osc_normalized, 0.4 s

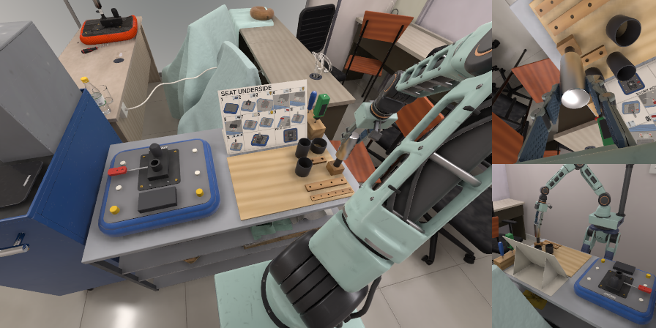R 451 -406 217, 30 -9 -95, 27 96 0, 45. Base. Camera -6 117 770, 61 -14 -78, -23 -97 0

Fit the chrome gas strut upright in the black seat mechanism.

[-0.004, -0.005, 0.237, 0.005, 0.007, 0.000, 0.47, 0.000, 0.000, 0.000]
